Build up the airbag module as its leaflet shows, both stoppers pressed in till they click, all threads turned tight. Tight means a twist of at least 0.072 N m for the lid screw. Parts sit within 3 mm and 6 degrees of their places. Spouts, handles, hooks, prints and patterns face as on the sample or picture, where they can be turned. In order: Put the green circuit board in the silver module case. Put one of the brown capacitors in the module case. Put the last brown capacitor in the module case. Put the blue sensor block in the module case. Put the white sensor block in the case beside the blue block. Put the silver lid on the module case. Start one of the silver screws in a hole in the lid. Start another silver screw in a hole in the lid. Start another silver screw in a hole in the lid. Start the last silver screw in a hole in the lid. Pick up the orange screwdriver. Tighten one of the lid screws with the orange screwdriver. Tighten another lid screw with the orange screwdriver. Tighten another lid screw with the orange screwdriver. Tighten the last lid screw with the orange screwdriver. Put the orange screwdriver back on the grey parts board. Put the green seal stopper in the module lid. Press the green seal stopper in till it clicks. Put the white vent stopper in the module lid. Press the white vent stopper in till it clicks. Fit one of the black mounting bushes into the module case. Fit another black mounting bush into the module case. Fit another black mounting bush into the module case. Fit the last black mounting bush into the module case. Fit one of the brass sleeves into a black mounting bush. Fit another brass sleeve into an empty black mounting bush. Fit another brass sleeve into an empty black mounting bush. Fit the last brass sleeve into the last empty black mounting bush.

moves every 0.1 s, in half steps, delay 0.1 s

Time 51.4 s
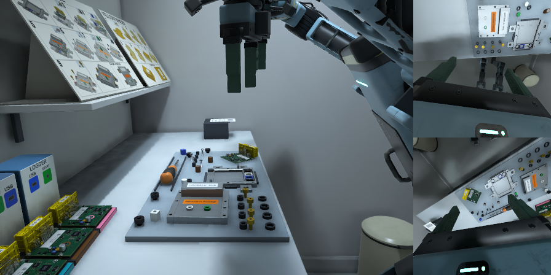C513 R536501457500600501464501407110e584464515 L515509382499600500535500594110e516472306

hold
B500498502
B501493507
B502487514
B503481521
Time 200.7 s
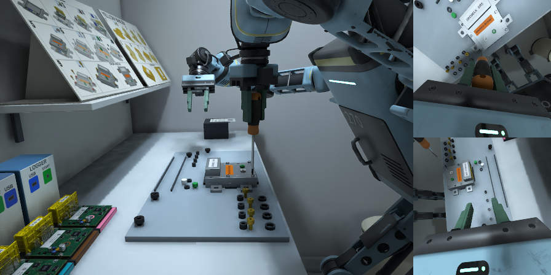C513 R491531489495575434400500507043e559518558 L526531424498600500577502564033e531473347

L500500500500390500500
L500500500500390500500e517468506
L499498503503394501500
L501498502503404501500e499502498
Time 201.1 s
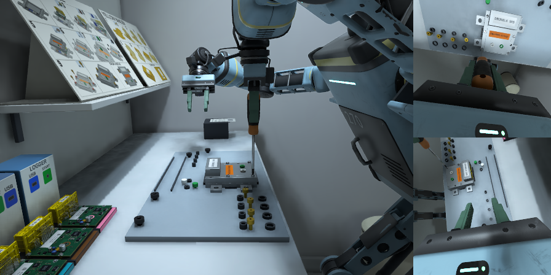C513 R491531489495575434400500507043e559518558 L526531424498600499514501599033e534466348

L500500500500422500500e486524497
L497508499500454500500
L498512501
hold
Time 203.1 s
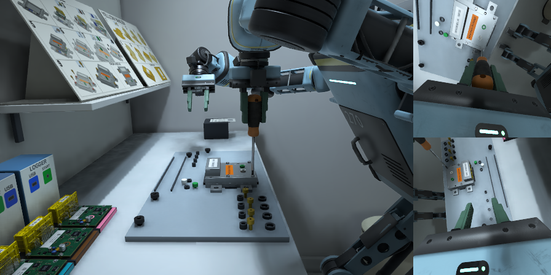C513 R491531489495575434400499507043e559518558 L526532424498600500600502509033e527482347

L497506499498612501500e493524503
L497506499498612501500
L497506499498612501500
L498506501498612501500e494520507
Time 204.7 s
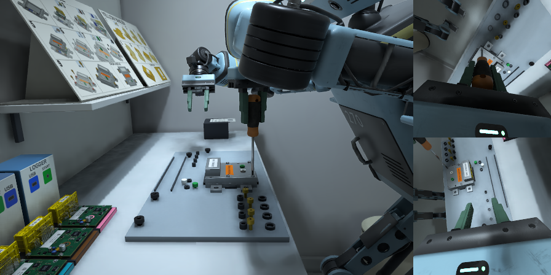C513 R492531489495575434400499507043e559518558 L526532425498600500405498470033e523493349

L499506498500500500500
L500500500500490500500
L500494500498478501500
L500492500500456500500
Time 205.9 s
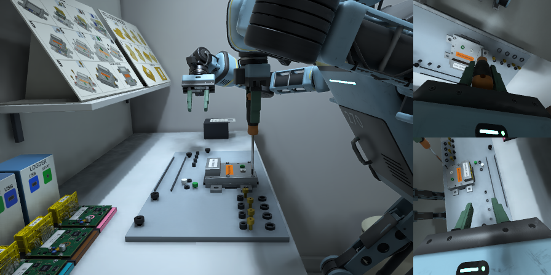C513 R491531489495575434400499507043e559518558 L526531424498600500518500402033e525486347

L502500499500390500500
L500498500501390502500
L500498500503390501500e510474498
L503500501502390499500
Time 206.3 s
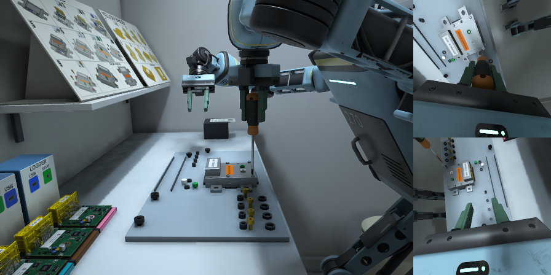C513 R491531489495575434400500507043e559518558 L526531424498600500585502447033e527481347

L503500501502390499500e511472502
L503500501500392500500
L503498501500392500500
L500498500503390501500e513472501
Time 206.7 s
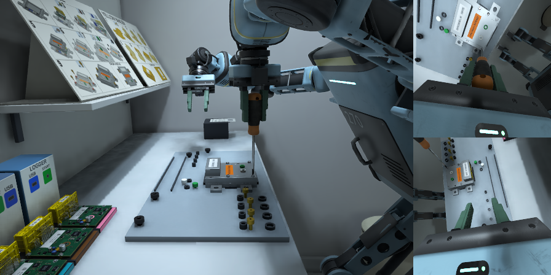C513 R491531489495575434400500507043e559518558 L526531424498600499596502528033e529475347

L500500500503390501500
L501500502502392499500e517468504
L501500502502390499500
L498498501501392502500
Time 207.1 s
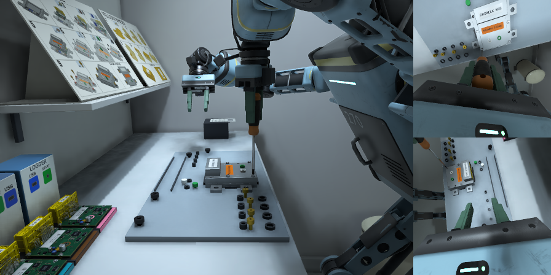C513 R491531489495575434400500507043e559518558 L526531424498600500544501590033e532469347

L500498500500392500500
L501500502502402499500e499500503
L499500503501422502500e489518498
L497508499500454500500
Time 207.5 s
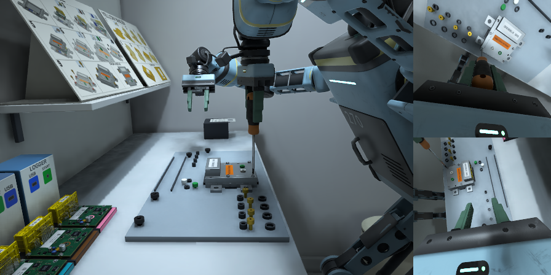C513 R492531489495575434400499507043e559518558 L526531425498600500470500595033e534465348

L499512498
L502508499500498500500
hold
hold
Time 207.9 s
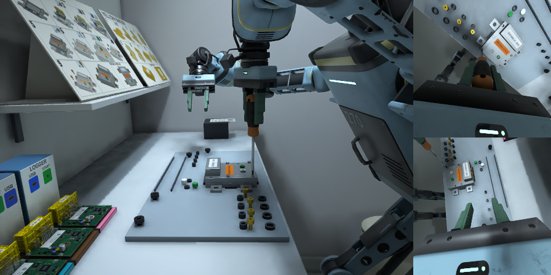C513 R492531489495575434400499507043e559518558 L526532424498600500457499590033e533467348

hold
L500506500500548500500
L500506500499594498500
L499506498499608498500e485532495
L499506498499610498500
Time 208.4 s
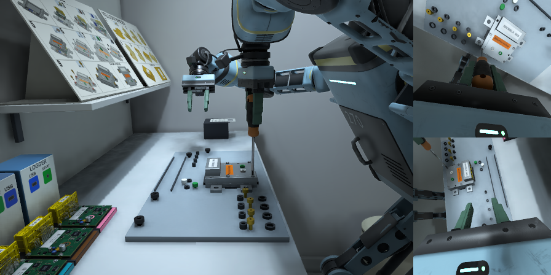C513 R492531489495575434400499507043e559518558 L526532424497600500480500598033e531470347

L501506497500604500500
L499506498500598500500e489526500
L499506498497600499500
L500506500497608499500e490522502
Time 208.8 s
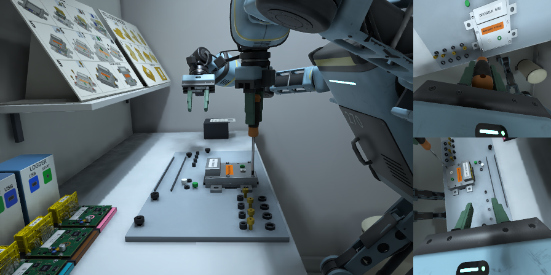C513 R492531489495575434400499507043e559518558 L526532424498600500555501584033e529476346

L499506498498612501500
L499506498498614501500
L497506499497612499500e489530500
L497506499497612499500
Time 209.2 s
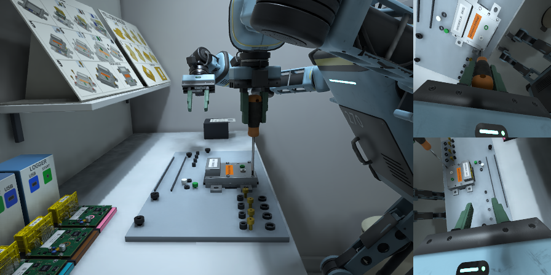C513 R492531489495575434400499507043e559518558 L526532424498600500600502508033e527481346

L497506499498612501500e492526501
L499506498498612501500
L497506499498612501500e494522500
L498506501497612499500
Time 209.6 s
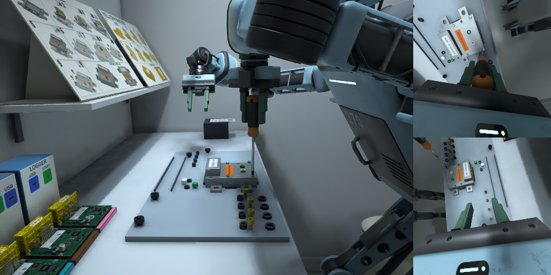C513 R492531489495575434400499507043e559518558 L526532424498600500573502432033e525487347

L498506501497612499500e493522505
L498506501498612501500
L498506501498612501500e495518504
L498506501498612501500
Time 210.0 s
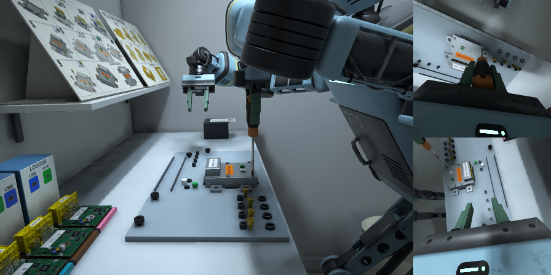C513 R491531489495575434400499507043e559518558 L526532424498600500498500400033e524491348

L497506499498612501500
L497506499498610501500e496514501
L500506500498604501500e503490497
L500506500498590501500
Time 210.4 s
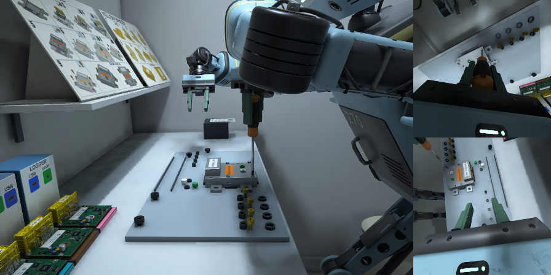C513 R492531489495575434400499507043e559518558 L526532424498600500426499433033e523494348

L498506501498556501500
R498500501 L498500501500478500500
hold
hold
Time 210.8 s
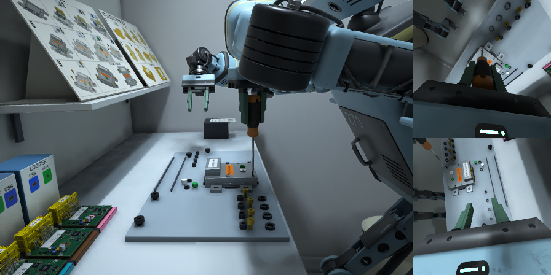C513 R491531489495575434400499507043e559518558 L526532425498600500409498458033e523494349

L500500500
hold
L500500500500508500500
L500500500500528500500
L500500500500536500500
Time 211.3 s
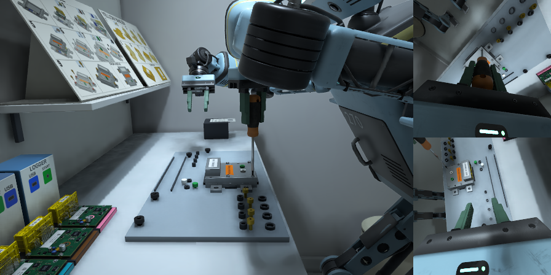C513 R491531489495575434400499507043e559518558 L526532425498600500411498455033e523494348

L500500500500522500500
hold
hold
L500500500500492500500e502492499
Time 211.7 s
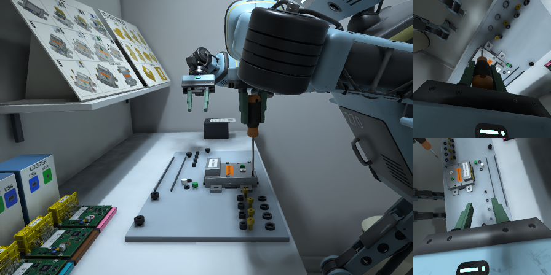C513 R491531489495575434400499507043e559518558 L526532424498600500405498470033e523495349

L500496500500484500500e503486497
L500482500500486500500
L501470502500488500500
L501476508500456500500
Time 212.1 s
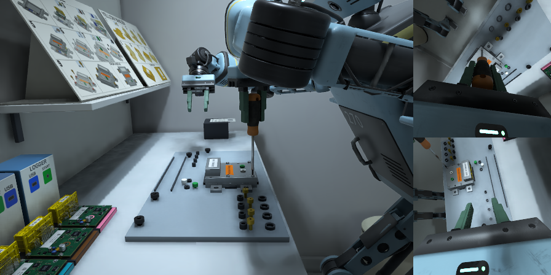C513 R491531489495575434400499507043e559518558 L526531424498600500407498463033e523492349

L500490513500416500500
L502498516502398499500e505474507
L502498516503396501500e506470511
L502496516500396500500e505472513
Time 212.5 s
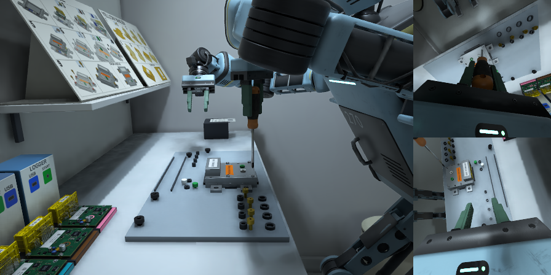C513 R491532489495575434400500507043e559518558 L526528427499600500439499421033e524488351

L502496516500396500500e505474513
L500498517502394499500e506476515
L500500517502396499500e507474512
L503498518502396499500e507472514
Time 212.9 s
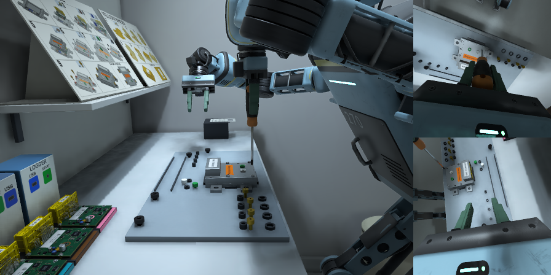C513 R491532489495575434400500507043e559518558 L526527431499600500514500401033e525482353

L503498518500394500500e508472516
L502500516500394500500e509472514
L500500517502396499500e510472515
L502500516502396499500e510472515
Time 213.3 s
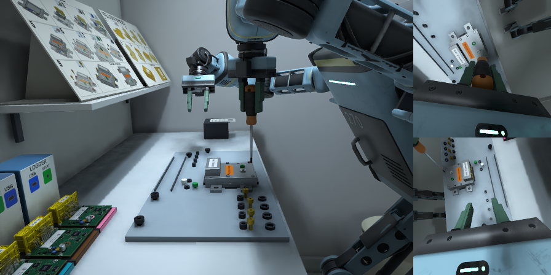C513 R491532489495575434400500507043e559518558 L526527434499600500581501441033e527476357

L502500516500396500500e511472517
L500500517500394500500e513470518
L501500519502394499500e515470518
L503500518502394499500e515470518
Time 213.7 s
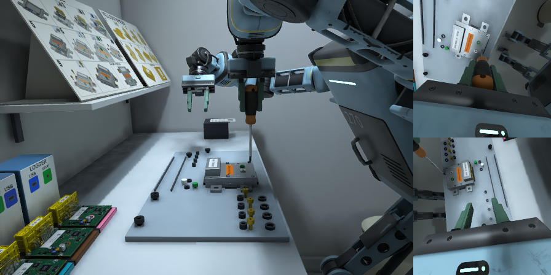C513 R491532489495575434400500507043e559518558 L527527438499600500599501517033e529469360

L502500516500396500500e516470520
L502502516500396500500e518468521
L501502519502396499500e519470523
L501502519502396499500e520470525
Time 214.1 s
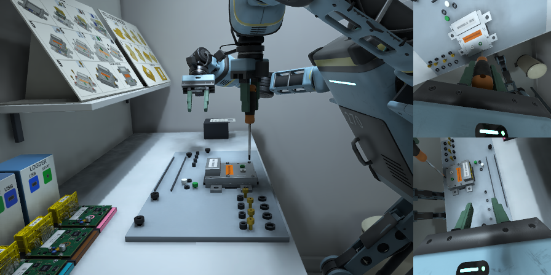C513 R491531489495575434400500507043e559518558 L527528442498600500557501582033e533463365

L502502516502396499500e522468526
L502502516500398500500e525468527
L502504516499400498500e517480523
L500504517502400499500e508492521
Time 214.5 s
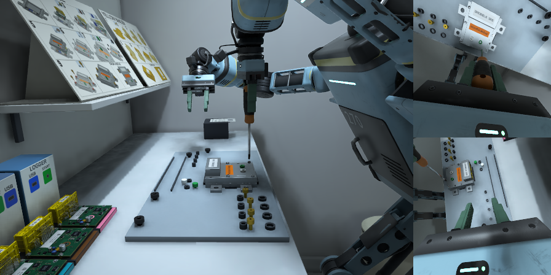C513 R491531489495575434400500507043e559518558 L527528446498600501481499598033e538456371

L500502517502400499500e499502515
L500502513500414500500e486518509
L500504511500432500500e478530504
L498502507500458500500e483522500
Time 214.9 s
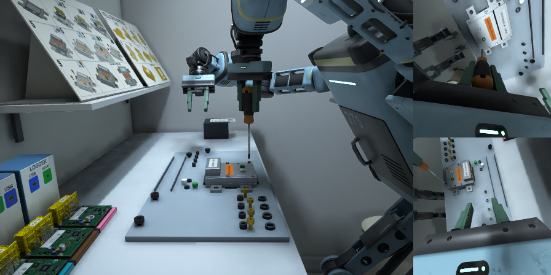C513 R491531489495575434400499507043e559518558 L527529450498600501421498561033e537456374

hold
hold
L502500499500500500500
hold
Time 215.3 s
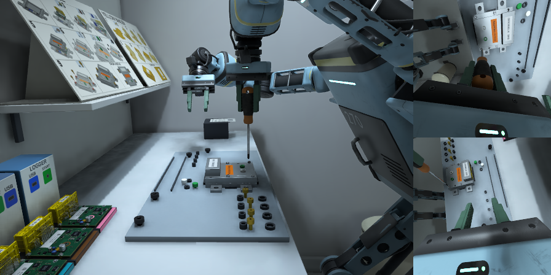C513 R491531489495575434400499507043e559518558 L527529450498600501411498545033e535459374

hold
L503504501
L503508503
L503512501
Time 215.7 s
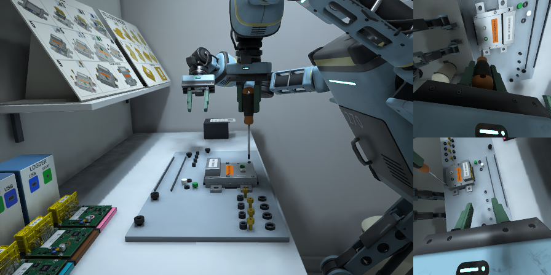C513 R491531489495575434400500507043e559518558 L527530451498600501411498545033e535459374

L502512499
L500510500
L500508500
hold
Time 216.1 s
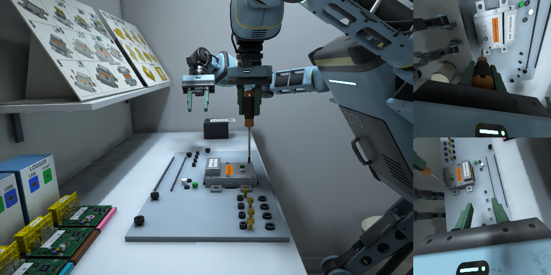C513 R491531489495575434400499507043e559518558 L528532451498600501411498545033e535460375

hold
L500506500499546498500
L500506500500592500500e478532493
L499506498500608500500
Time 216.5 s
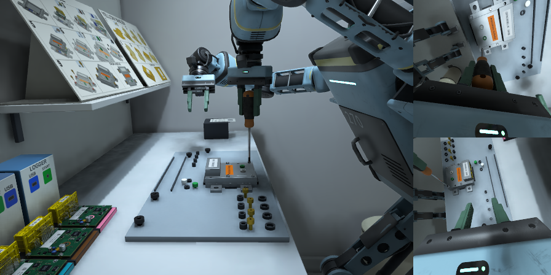C513 R491531489495575434400499507043e559518558 L528532451498600501424498565033e534461375

L499508498500608500500e478536493
L500508500500596500500e483530496
L500508500498584501500e485528499
L500508500498590501500e484530497
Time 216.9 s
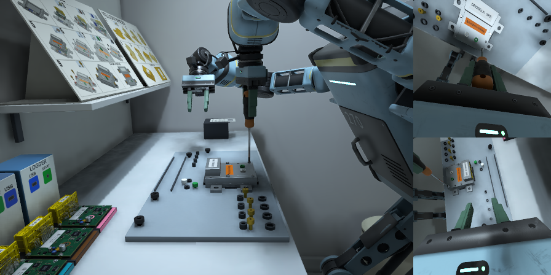C513 R491531489495575434400499507043e559518558 L528532451498600501489499599033e530468373

L499508498500602500500e485530493
L499508498499610498500e485532493
L499508498500610500500e485534499
L499508498498610501500e487532499
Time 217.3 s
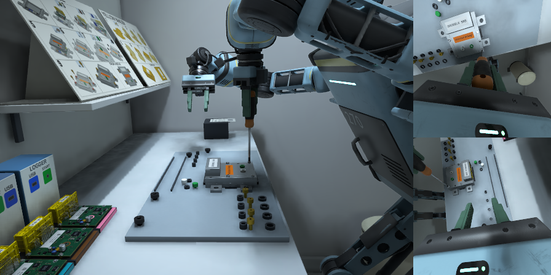C513 R491531489495575434400499507043e559518558 L528532451498600501552500585033e527474373

L497508499498612501500e487532500
L497508499498612501500e489528500
L497508499500610500500e490528502
L499508498500610500500e490530502
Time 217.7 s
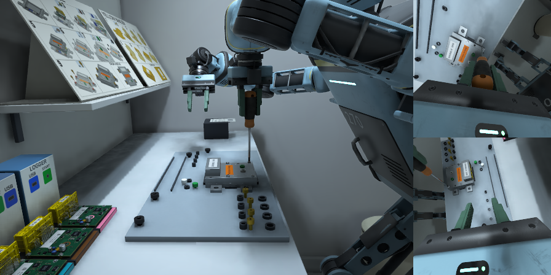C513 R491531489495575434400499507043e559518558 L528532450499600501600501509033e524480372

L500508500498612501500e492526501
L498508501498610501500e493526503
L498508501498610501500e493524505
L497508499500612500500e494524500
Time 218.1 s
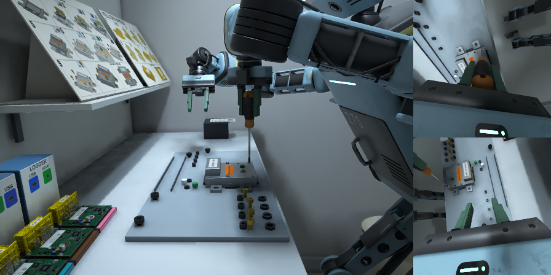C513 R491531489495575434400499507043e559518558 L528532450498600501580502440033e522485373

L499508498500612500500e494524500
L500508500498612501500e494524502
L498508501498612501500e496520506
L498508501498610501500
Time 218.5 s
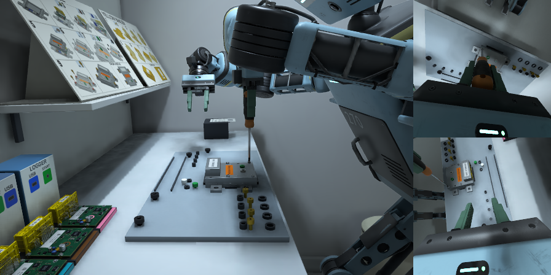C513 R491532489495575434400500507043e559518558 L528532451498600501498501400033e521489373

L497508499498610501500
L499508498498610501500e496520501
L500508500498610501500e497516503
L500508500498596501500e498516507
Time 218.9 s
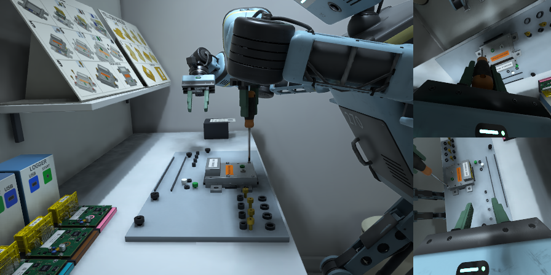C513 R491531489495575434400499507043e559518558 L528532451498600501432500426033e521493374

L497508499497574499500e498514501
L497508499497544499500
hold
hold
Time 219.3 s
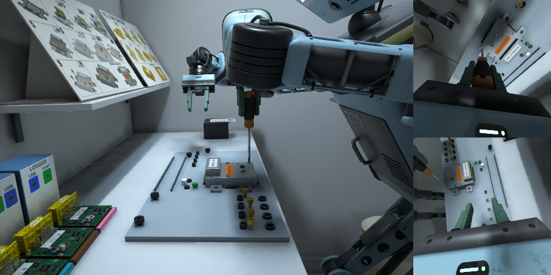C513 R491531489495575434400499507043e559518558 L528532451499600501404499473033e520495375

hold
L499500498498492501500
Re501500502 L499494498498478501500e505474496
L499492498500454500500e508456493
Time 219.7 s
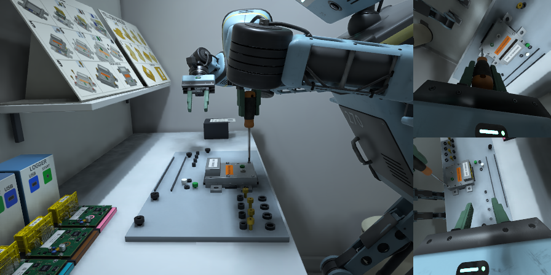C513 R491531489495575434400500507043e559518558 L528532451499600501404499471033e520495375

L499494498500430500500e507466495
L502496499500412500500
L500500500500398500500
L500500500500392500500e506478498
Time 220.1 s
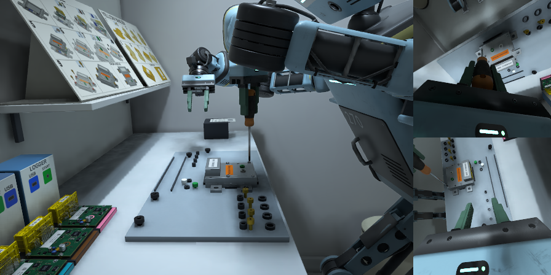C513 R491531489495575434400499507043e559518558 L528531451499600501437500423033e522488374

L500498500502392499500
L502498499502390499500e507476495
L502500499499390498500
L500500500500390500500e508474499
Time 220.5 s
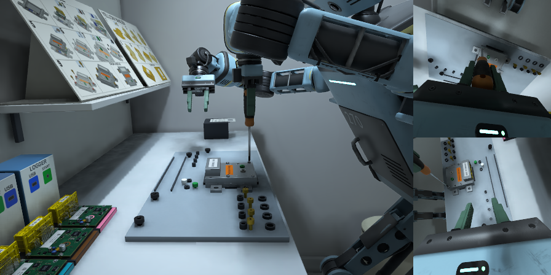C513 R491531489495575434400500507043e559518558 L528531450499600501515501401033e523484373

L500500500500392500500
L502498499502392499500
L500500500502394499500
L500500500500394500500
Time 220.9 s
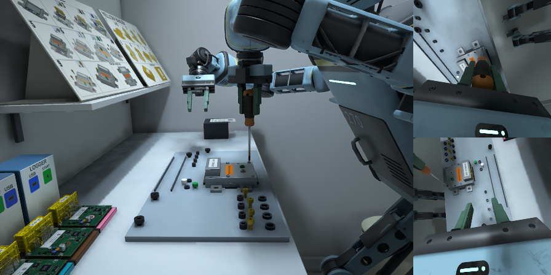C513 R491531489495575434400499507043e559518558 L528531450498600501576502436033e524479372

L503500501499392498500
L501498502502390499500e511474500
L501498502502390499500
L500500500500392500500e515468501
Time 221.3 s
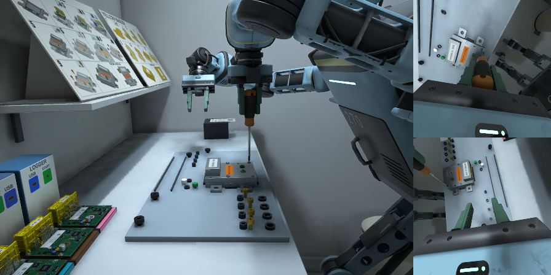C513 R491531489495575434400500507043e559518558 L528531451498600501597502522033e526475372

L500500500499390498500
L501498502502390499500e518468502
L501500502502392499500
L500500500500390500500e519468506
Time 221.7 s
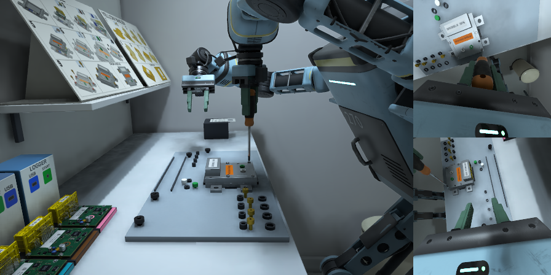C513 R491532489495575434400500507043e559518558 L528531451498600501549500587033e529468373

L500498500500392500500
L500498500502402499500e504492500
L500500500502418499500e495508498
L497506499499452498500
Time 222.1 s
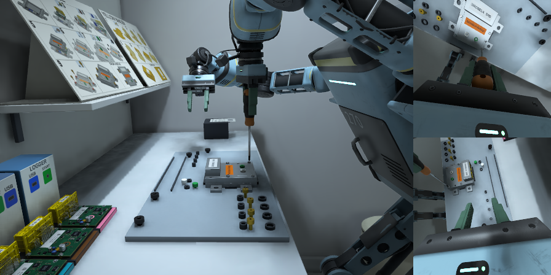C513 R491531489495575434400499507043e559518558 L528531451498600501475499597033e532463374

L498512501500482500500
L501510502
hold
hold
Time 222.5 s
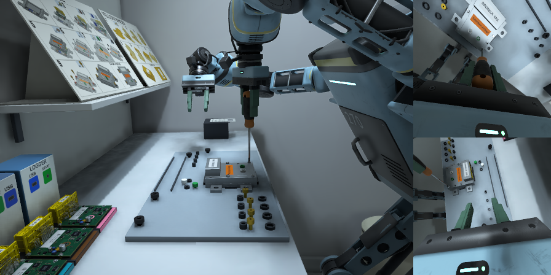C513 R491531489495575434400499507043e559518558 L528532451498600501460499592033e532464374

hold
L500506500500548500500
L499506498500594500500e481532494
L499506498500610500500
L499506498500610500500e482534496
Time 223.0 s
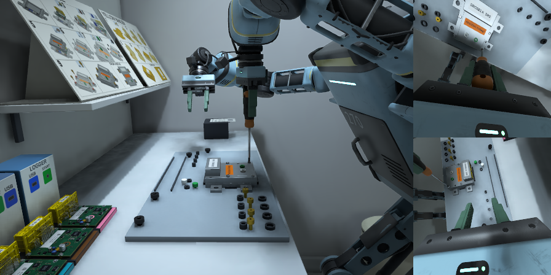C513 R491531489495575434400499507043e559518558 L528532451498600501494499600033e530467373

L499506498500602500500
R500500500 L500506500500598500500
L500506500498602501500e489524500
L500506500498608501500
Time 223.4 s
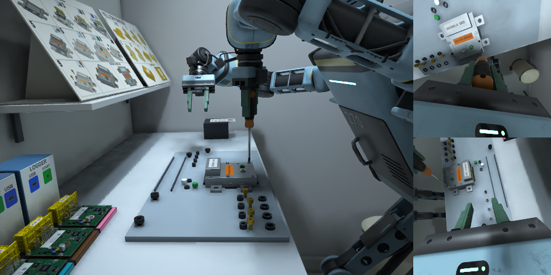C513 R491531489495575434400499507043e559518558 L528532451499600501565500576033e526474372

L499506498500610500500
L497506499500606500500e489530498
L497506499500582500500
L500506500500554500500
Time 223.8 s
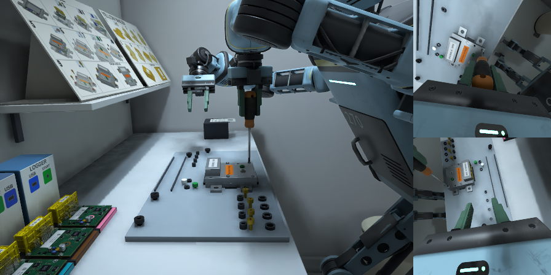C513 R491531489495575434400499507043e559518558 L528532450498600501599501516033e524480372

L500506500500542500500
L500506500500538500500
L500506500500538500500e499504503
L500506500500544500500
